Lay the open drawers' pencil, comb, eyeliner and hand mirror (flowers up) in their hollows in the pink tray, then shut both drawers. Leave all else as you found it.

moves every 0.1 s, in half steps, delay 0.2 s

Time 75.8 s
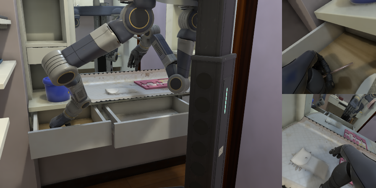C516 R487556594479598493464499593096t515488623i521606624m504606625r487607622l472604602e544568541 L402627523496597524600502510000t518464605i519448608m507457571r490460563l479461557e433533450

hold
hold
Lm500499499r500499499l500499499
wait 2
L503490501
L503476501
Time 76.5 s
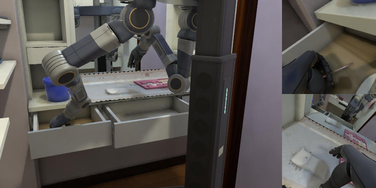C516 R487556594479598493464499593096t515488623i521606624m504606625r487607622l472604602e544568541 L402627523496597524600502510000t518464606i520448608m507456566r490459560l478459554e433533450

L500462500
L502452499t500498499i500502498e486472491
L503442501m500500501l500501500e484466491
L502434499l500501501e485462485
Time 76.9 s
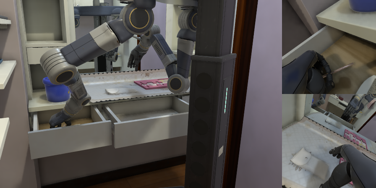C516 R487556594479598493464499593096t515488623i521606624m504606625r487607622l472604602e544568541 L402622524496597524600502510000t518464606i520448608m507456566r490459559l478459554e431529448

L502426499r500500501e485458485
L501418502e485454485
L501418502e488456486
L503422501e489454488
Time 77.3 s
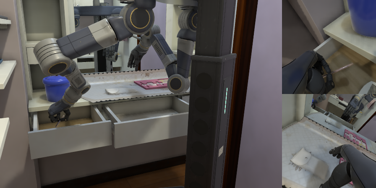C516 R487556594479598493464499593096t515488623i521606624m504606625r487607622l472604602e544568541 L402604524496597524600502510000t518464606i519448608m507456567r490459560l478460555e428520444

L503428501
L500438500
L500462500l501500500
Lm500500501
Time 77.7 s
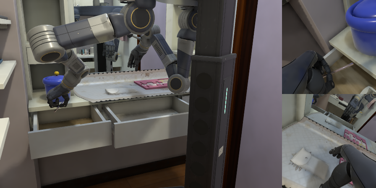C516 R487556594479598493464499593096t515488623i521606624m504606625r487607622l472604602e545568541 L402588524496597524600502510000t518464606i519448608m507456567r490459560l478460555e426511441

L503498501
hold
hold
hold
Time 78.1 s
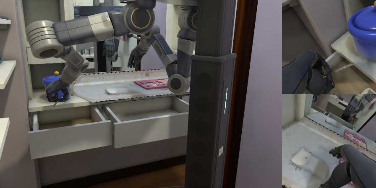C516 R487556594479598493464499593096t515488623i521606624m504606625r487607622l472604602e545568541 L402587524496597524600502510000t518464606i519448608m507456568r490459560l479460555e426511440

hold
L504500500
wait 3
R503494501 L500494500
R503482501e497484499 L500482500e497478504
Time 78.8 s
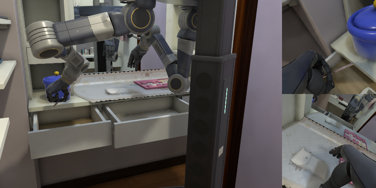C516 R487556594479598493464499593096t515488623i521606624m504606625r487607622l472604602e545568541 L402587524496597524600502510000t518464606i519448608m507456568r490459560l479460555e426511440

R502470499e503468501 L503468501e498464505
R502466499e505464502 L504464500e499464503
R503474501e503474501 L504474498e499474503
R503488501 L502488499e499488503
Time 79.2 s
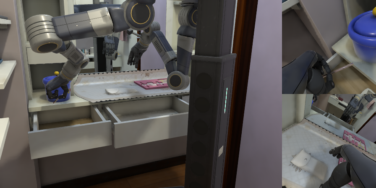C516 R487551594479598493464499593096t515488623i521606624m504606625r487607622l472604602e544562541 L402581524496597524600502510000t518464606i519448608m507456568r490459560l479460555e426505441

Le499498503
hold
hold
hold
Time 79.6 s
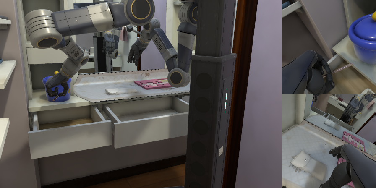C516 R487549594479598493464499593096t515488623i521606624m504606625r487607622l472604602e544561541 L402580524496597524600502510000t518464606i519448608m507456568r490459560l479460555e426503441

B499497497
B495488489
B490476479
B486465469
B482456461
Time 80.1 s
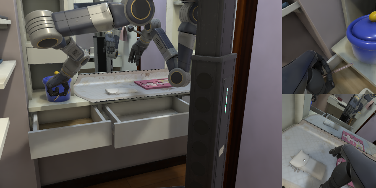C516 R494549598479598494467498594096t515488623i521606624m504606625r487607622l472604602e551561544 L407581530497597524600501506000t518464606i519448608m507456568r490459560l479460555e429503448

B478449455
B476444451
B475443449
B476444449
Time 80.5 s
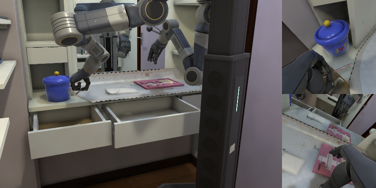C516 R530549615478598497480499598096t515488623i521606624m504606625r487607622l472604602e578561554 L435580560500597524600502493000t518464606i519448608m507456568r490459560l479460555e444503475

B477447451
B479451456
B483459463
B487469472
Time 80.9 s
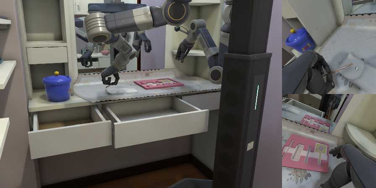C516 R571549628478598500495499600096t515488623i521606624m504606625r487607622l472604602e609561560 L469580588504597524598502478000t518464606i519448608m507456568r490459560l479460555e465503502

B492480482
B497491492
hold
hold
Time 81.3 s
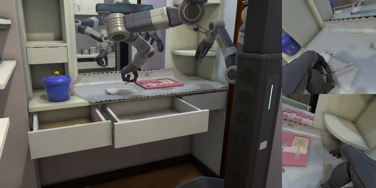C516 R588549632478597501501499600096t515488623i521606624m504606625r487607622l472604602e621561561 L484580598505597523596502472000t518464606i519448608m507456568r490459560l479460555e474503512

hold
hold
hold
hold
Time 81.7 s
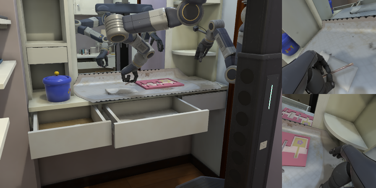C516 R587549631478598502501499600096t515488623i521606624m504606625r487607622l472604602e621561561 L482580597505597524596502472000t518464606i519448608m507456568r490459560l479460555e474503512

hold
hold
L510492506506492505500
L518484516512484508500
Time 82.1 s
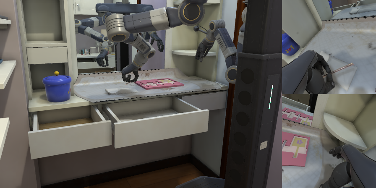C516 R587549631478598502501499600096t515488623i521606624m504606625r487607622l472604602e621561561 L483580597505597524596502472000t518464606i519448608m507456568r490459560l479460555e474503512

L526480522515480510500
L529478527518476513500
L532478533521472510500e520538557
L533482539520470507500e525536566
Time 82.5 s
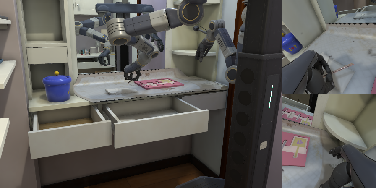C516 R587549631478598502501499600096t515488623i521606624m504606625r487607622l472604602e621561561 L486577601496594532598510485000t518464606i519448608m507456568r490459560l479460555e476510519

L534486550516468500500e533538575
L536492557508468494500e542536583
L536500560499468492500e550526590
L533508560489468491500e557514596
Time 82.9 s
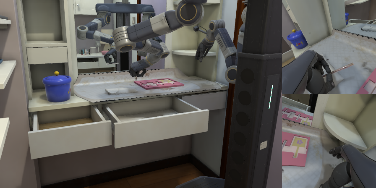C516 R587549631478598502501499600096t515488623i521606624m504606625r487607622l472604602e621561561 L493573612485589542599512510000t518464606i519448608m507456568r490459560l479460555e483518535

L527512555482472493500
L524512549477476496500
L519512542479480497500t501497499
L516514537480482499500i500503498m500500499r500500499
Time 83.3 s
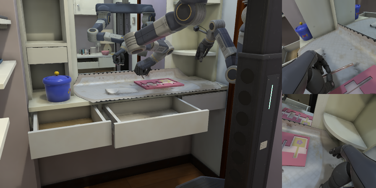C516 R587549631478598502501499600096t515488623i521606624m504606625r487607622l472604602e621561561 L499576625481595526594509533000t518464606i519448608m507456568r490459560l479460555e497519555

L511522536482484500500l500500499
L507528535487488500500
L499532526494494500500m500500499
L493530518
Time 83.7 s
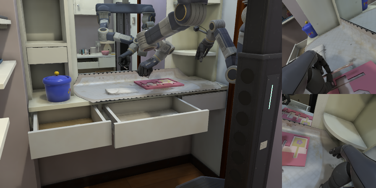C516 R587549631478598502501499600096t515488623i521606624m504606625r487607622l472604602e621561561 L502580632480597512590513542000t518464606i519447608m507456567r490459560l479460554e512518568

L494518508500500500500
hold
Lt501498500i501503499
Lm500500501
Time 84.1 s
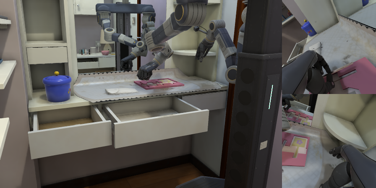C516 R587549631478598501501499600096t515488623i521606624m504606625r487607622l472604602e621561561 L501586636480598509589514543000t518464606i519447608m507456566r490459560l479460554e516519571

Ll500500501
Lt500498499r500500501
hold
hold
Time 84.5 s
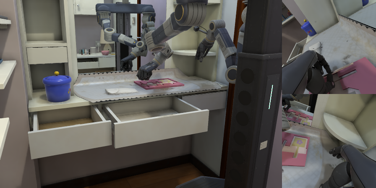C516 R588549631478598501501499600096t515488623i521606624m504606625r487607622l472604602e621561561 L501586636480597510589514543000t519464607i520448608m507456567r490459560l479460554e516519570

hold
L505500497
L511500496502502501500
L514498496502504501500
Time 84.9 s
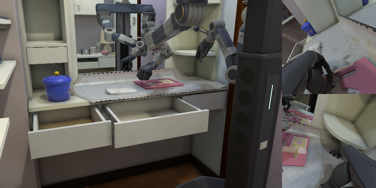C516 R587549631478598501501499600096t515488623i521606624m504606625r487607622l472604602e621561561 L501586636480597510589514543000t518464607i520448608m507456567r490459560l478460555e516519570

L511498496503504500500
hold
L501500498500500500500
L501498498
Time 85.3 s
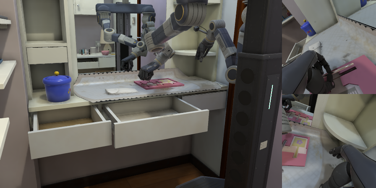C516 R588549631478598501501499600096t515488623i521606624m504606625r487607622l472604602e621561561 L503586636480597512590514541000t518464607i520448608m507456567r490459560l478460555e515520570

hold
L501498498
L504502498
L507506498
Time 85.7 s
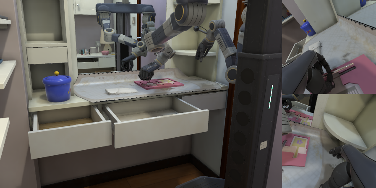C516 R588549631478598501501499600096t515488623i521606624m504606625r487607622l472604602e621561561 L504586636480597511590514541000t518464607i520448608m507456567r490459560l478460555e516520570

L510508498
L508508499
L501506498
L497506497
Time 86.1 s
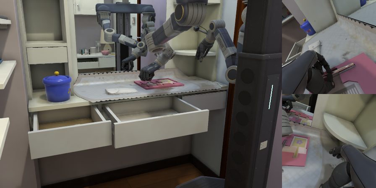C516 R588549631478598501501499600096t515488623i521606624m504606625r487607622l472604602e621561561 L505588636480597511590514541000t518464607i520448608m507456567r490459560l478460555e517520570

L495508496
L495508496
L495508496
L495508496
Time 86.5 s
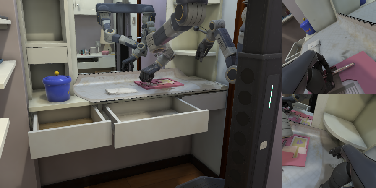C516 R587549631478598501501499600096t515488623i521606624m504606625r487607622l472604602e621561561 L504589636480597511590514541000t518464607i520448608m507456567r490459560l478460555e518521570

L497506497
L498506499
L499504502502500501500
L499502504503500503500
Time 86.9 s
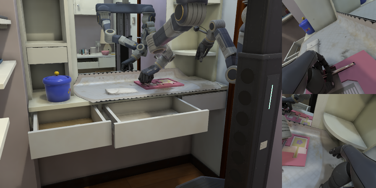C516 R587549631478598501501499600096t515488623i521606624m504606625r487607622l472604602e621561561 L503591635480597511590514541000t518464607i520448608m507456567r490459560l478460555e518522570

L499502502506500502500
L501502498509500502500e493498496
L503502497510500503500
L500502497509500505500
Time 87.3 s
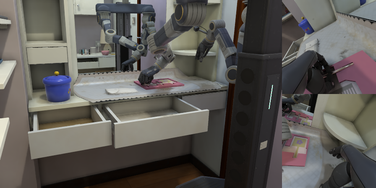C516 R588549631478598501501499600096t515488623i521606624m504606625r487607622l472604602e622561561 L503592636478597514590514542000t518464607i520448608m507456567r490459560l478460555e518522570

L500504497
L501504498
L501506498
hold
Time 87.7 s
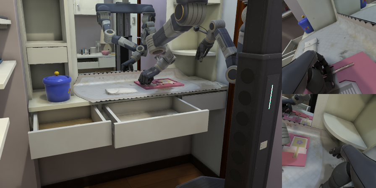C516 R587549631478598501501499600096t515488623i521606624m504606625r487607622l472604602e622561561 L503593636476595519589514543000t518464607i520448608m507456567r490459560l478460555e518523569

L501504496
L500506497
L501498498
hold
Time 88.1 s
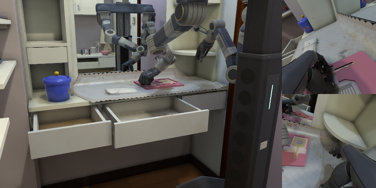C516 R588549631478598501501499600096t515488623i521606624m504606625r487607622l472604602e622560561 L503594636476595519589514543000t519464606i520448608m507456567r490459560l478460555e518523569

hold
L500500497
hold
hold
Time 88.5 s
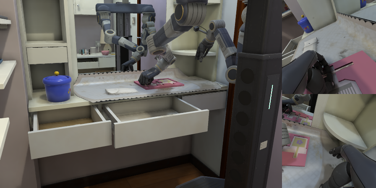C516 R588549631478598501501499600096t515488623i521606624m504606625r487607622l472604602e622561561 L503594636476595519589514543000t518464606i520448608m507456567r490459560l478460555e518523569

Lm500500501
L501498498t500499499i500501499
Lt500501500i500499500m500500499
L501496498t500502500i500498500m500500499
L500494497t500503500i500497500
L500484497t500506500i499492500m500500501r500500501l500500501
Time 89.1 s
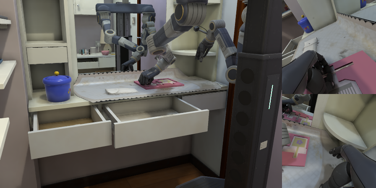C516 R587549631478598501501499600096t515488623i521606624m504606625r487607622l472604602e622561561 L503593636476595519589514543000t518465606i520447608m507456567r490459560l478460555e518523569

L500474497t500503500m500501504r500500502l500500502
L500466497t499500501m500501505r500501503
L500460497t499498500m500500505r500501503l500500502
L500458500r500501503
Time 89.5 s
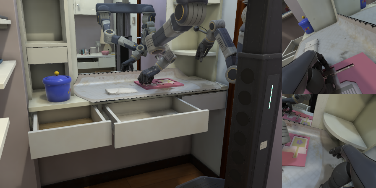C516 R588549631478598501501499600096t515488623i521606624m504606625r487607622l472604602e622561561 L503589636476595519589514543006t518468606i519439608m507457571r490459562l478460556e515522568

L501462498l500500502
L501476498i499500499l501501502
hold
Lm499500501
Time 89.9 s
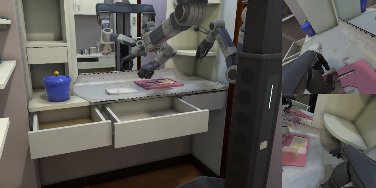C516 R587549631478598501501499600096t515488623i521606624m504606625r487607622l472604602e622561561 L503581636476595519589514543005t517467606i518439608m507456574r491460565l478460559e512519568

hold
L498496496t500505500i499496500
L492482485506500500500t499512501i498487500
L479472472511500499500t497516502i498483501e449496467
L459480452521502497500t498512502e424504438
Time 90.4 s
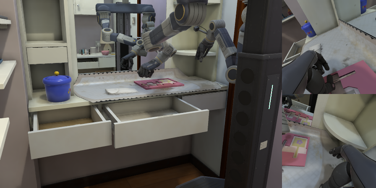C516 R588549632478598501501499600096t515488623i521606624m504606625r487607622l472604602e622561561 L502579635476595520589513543013t517472606i517434608m506456574r491460566l479461559e510519567

L445494435527502496500t499507500e414518406
L436504424532502496500t500503500e419526386
L431504420532502496500e430524372
L433502419528500498500e444516371
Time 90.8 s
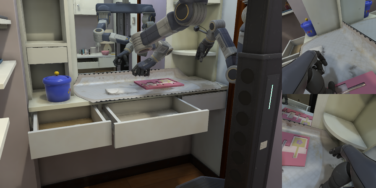C516 R587549631478598501501499600096t515488623i521606624m504606625r487607622l472604602e622561561 L493577625478591536590505543031t515484608i516421608m506456574r491460566l479461559e493522547

L434504420524500500500e467524369
L434504420518498500500e490534370
L434502420513496503500e509536379
L434500423508496506500e510520396
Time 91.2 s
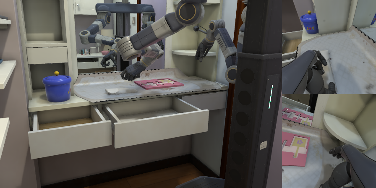C516 R587549631478598501501499600096t515488623i521606624m504606625r487607622l472604602e621560561 L476578606480581555590494543032t515485608i516421608m506456574r491460566l479461559e485528518

L434500423502496510500e504498412
L436500421498494509500e498484425
L436502421494494508500e499478433
L434504423492494506500e501476440
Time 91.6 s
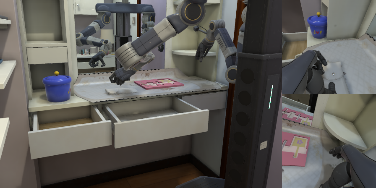C516 R587549631478598501501499600096t515488623i521606624m504606625r487607622l472604602e621560561 L463578591474578557589497545032t515485608i516421608m506456574r491460566l479461559e486529497

L436504424490494502500e501472446
L436508424487496500500e500470450
L436512424485496495500e499468455
L436514424485496493500e498466462
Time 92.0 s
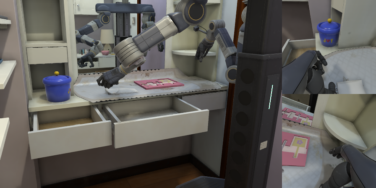C516 R587549631478598502501499600096t515488623i521606624m504606625r487607622l472604602e622560561 L446580572470582549587503548032t515485608i516421608m506456574r491460566l479461559e487522484

L437516426482496490500e496464471
L437520426482498487500e494466479
L439524427480498486500e492468488
L442532432480498486500e491476498
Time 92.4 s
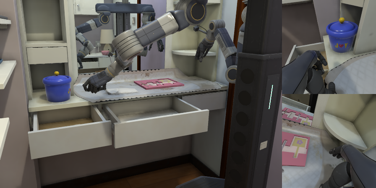C516 R587549631478598502501499600096t515488623i521606624m504606625r487607622l472604602e622560561 L432585555475589538587503550032t515485608i516421608m506456574r491460566l479461559e486515477

L447540439483498486500e491488508
L459550452488498490500e494504513
L473558467491498495500e497516519
L489562482494498498500
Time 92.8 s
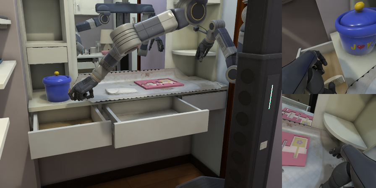C516 R587549631478598501501499600096t515488623i521606624m504606625r487607622l472604602e621560561 L421594541485595526586500551032t515485608i516421608m506456574r491460566l479461559e484512478

L500558494
L503552500
L503542500
L503522500
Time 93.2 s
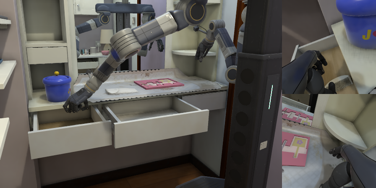C516 R587549631478598502501499600096t515488623i521606624m504606625r487607622l472604602e621560561 L419608539486596524586500552032t515485608i516421608m506456574r491460566l479461559e485519483

hold
L503498500
hold
hold
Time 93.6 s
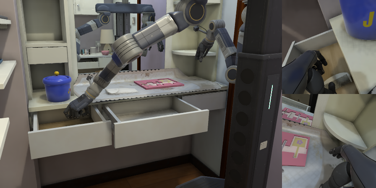C516 R587549631478598502501499600096t515488623i521606624m504606625r487607622l472604602e621560561 L419611539486596524585500552032t515485608i516421608m506456574r491460566l479461559e486521484

hold
hold
L503496500
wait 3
L504516498e499506510
L504532495e501512514
L505538497
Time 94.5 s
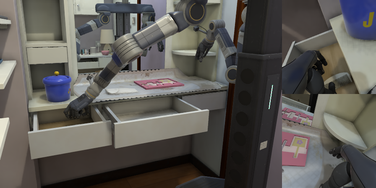C516 R587549631478598502501499600096t515488623i521606624m504606625r487607622l472604602e621560561 L419614538486596524586500552032t515485608i516421608m506456574r491460566l479461559e486522484

L505538497
L506534502500500500500
L503528505
L502522507
